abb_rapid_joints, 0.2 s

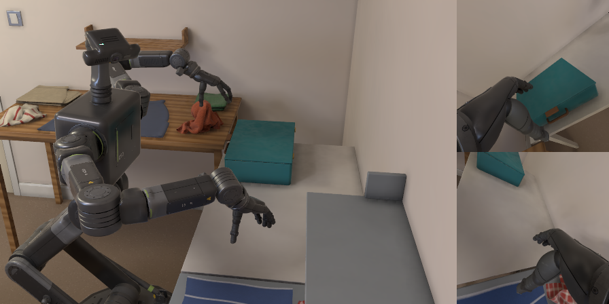R joints 97 55 -92 92 107 -55 -26, 533 -212 152, 0 1 -100, 52 86 1, 96, tips 15 -12 123, 21 106 124, 4 106 125, -13 107 122, -28 104 102. L joints 79 136 -64 132 104 -45 5, 267 481 262, 20 1 -98, -98 -7 -21, 96, tips 15 12 123, 21 -104 125, 4 -106 126, -12 -107 121, -28 -105 102. Torso joints 243. Base. Camera 731 -1336 951, -20 88 -44, 98 22 0
T_ROB_R: MoveAbsJ [97.1,54.9,-92.0,92.4,107.1,-55.3,-26.5], vmax, fine, tool0;
T_ROB_R: g_MoveTo 96.0;
T_ROB_R: Set_thumb [14.8,-12.3,122.8];
T_ROB_R: Set_index [21.3,105.5,124.3];
T_ROB_R: Set_middle [3.7,106.3,125.4];
T_ROB_R: Set_ring [-12.9,107.2,122.0];
T_ROB_R: Set_little [-28.4,104.3,102.1];
T_ROB_L: MoveAbsJ [79.3,135.6,-63.8,132.1,104.4,-44.8,5.2], vmax, fine, tool0;
T_ROB_L: g_MoveTo 96.0;
T_ROB_L: Set_thumb [15.0,12.1,122.7];
T_ROB_L: Set_index [21.3,-104.0,124.8];
T_ROB_L: Set_middle [3.5,-106.2,125.5];
T_ROB_L: Set_ring [-12.3,-107.1,121.3];
T_ROB_L: Set_little [-28.3,-104.9,101.9];
Set_torso [242.6];
Set_base [0.0,0.0,0.0];

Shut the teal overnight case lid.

Stop;
